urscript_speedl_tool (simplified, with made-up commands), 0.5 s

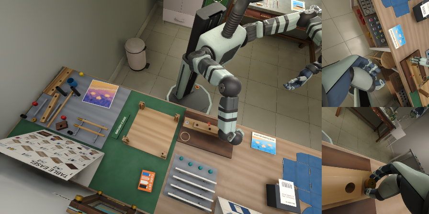R 467 917 236, 0 100 0, 87 0 49, 24, tips 11 19 105, 19 56 106, 5 55 105, -8 34 52. L 752 718 479, -93 28 -26, -34 -91 24, 20, tips 12 -23 105, 18 -55 105, 3 -55 105, -10 -56 102. Base. Camera 962, 3 91 42, 100 -3 0

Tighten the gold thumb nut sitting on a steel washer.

right: speedl(in_tool([0.003, -0.002, 0.000, 0.00, 0.00, -1.87]), a=5)
right: rq_move(204)
right: set_thumb([0.004, 0.019, -0.004])
right: set_index([0.000, -0.010, -0.003])
right: set_middle([0.000, -0.006, -0.002])
right: set_ring([0.000, 0.000, 0.004])
left: speedl(in_tool([0.000, 0.000, 0.000, 0.00, 0.00, 0.00]), a=5)
left: rq_move(194)
left: set_thumb([0.000, 0.000, 0.000])
left: set_index([0.000, 0.000, 0.000])
left: set_middle([0.000, 0.000, 0.000])
left: set_ring([0.000, 0.000, 0.000])
set_base([0.000, 0.000, 0.000])
